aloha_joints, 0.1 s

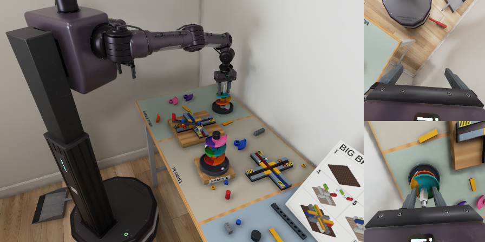R joints 86 26 -119 34 -68 23 54, 631 -362 111, 0 0 -100, -76 66 0, 40. L joints 93 47 -111 102 -71 -2 145, 460 220 131, 0 0 -100, 0 100 0, 110. Torso joints 789. Base. Camera -476 -886 797, 65 48 -59, 58 -81 -2
[1.615, 0.821, -1.939, 1.786, -1.232, -0.044, 2.525, 1.00, 1.499, 0.448, -2.069, 0.587, -1.194, 0.396, 0.948, 0.37, 0.789, 0.000, 0.000, 0.000]

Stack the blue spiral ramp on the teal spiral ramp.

[1.615, 0.821, -1.939, 1.787, -1.232, -0.044, 2.525, 1.00, 1.502, 0.464, -2.060, 0.612, -1.194, 0.382, 0.953, 0.37, 0.789, 0.000, 0.000, 0.000]
